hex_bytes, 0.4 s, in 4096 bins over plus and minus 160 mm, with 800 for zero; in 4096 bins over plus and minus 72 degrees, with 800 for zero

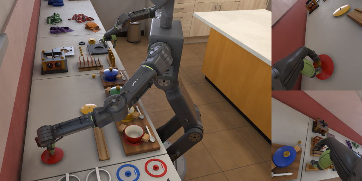R -153 707 1590, 1 100 -1, -100 1 10, 42, tips 15 18 124, 23 75 125, 6 76 125, -10 40 66, -22 39 60. L -361 889 785, 0 100 -1, 50 -1 -86, 20, tips 15 -28 124, 23 -63 125, 6 -63 125, -11 -43 56, -22 -42 51. Base. Camera 936, 2 56 83, 100 -4 0

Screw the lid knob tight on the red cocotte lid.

8058098028008008008F88008008008008008008008008008008008008008008007F580D8117F680170EB0080E90383680775B81B80175881C800800800800800800800800800
